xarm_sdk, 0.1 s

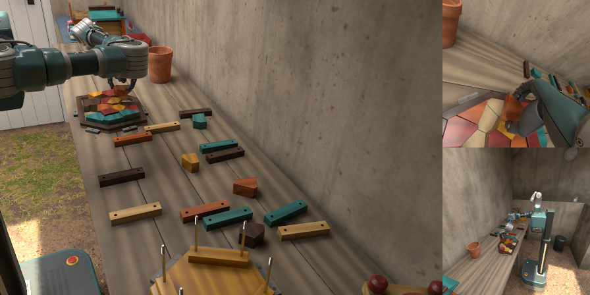R 424 200 93, -1 0 -100, 88 -48 -1, 48, tips 15 12 124, 24 78 126, 6 73 126, -10 42 56, -22 42 51. Base. Camera 119 -1074 625, 43 73 -52, 88 -48 5
arm.set_servo_cartesian([424.3, 199.9, 93.4, -179.5, 0.0, 61.6])
arm.set_gripper_position(425)
arm.move_thumb(14.9, 12.4, 124.3)
arm.move_index(23.9, 77.6, 125.6)
arm.move_middle(6.3, 73.4, 125.5)
arm.move_ring(-10.3, 42.1, 55.9)
arm.move_little(-21.8, 41.5, 50.9)
base.move(0.0, 0.0, 0.0)

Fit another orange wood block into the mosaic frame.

arm.set_servo_cartesian([418.7, 233.8, 88.5, -179.3, -0.4, 62.1])
arm.set_gripper_position(297)
arm.move_thumb(15.8, 22.4, 123.5)
arm.move_index(23.5, 72.2, 125.1)
arm.move_middle(6.0, 67.9, 124.2)
arm.move_ring(-10.6, 42.4, 55.6)
arm.move_little(-21.2, 41.0, 51.7)
base.move(0.1, -0.1, 0.0)
